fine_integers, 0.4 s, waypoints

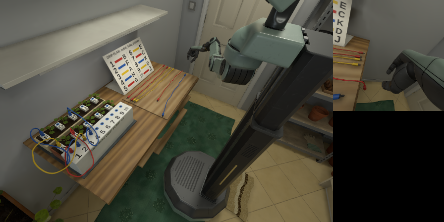R 482 -667 897, 23 16 -96, 89 -42 14, 14, tips 19 33 149, 21 80 150, 8 52 89, -14 48 80. Base. Camera 88 675 1613, 27 -64 -72, -88 -47 9
48227,-66739,89733,-26018,-16780,-4399,1440,1926,3253,14872,2050,7968,15012,834,5238,8913,-1363,4845,7988,0,0,0

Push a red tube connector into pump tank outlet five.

48247,-66777,79772,-26009,-16782,-4408,1393,1920,3317,14841,2024,7952,15012,829,5178,8910,-1365,4843,7944,-8,0,-2
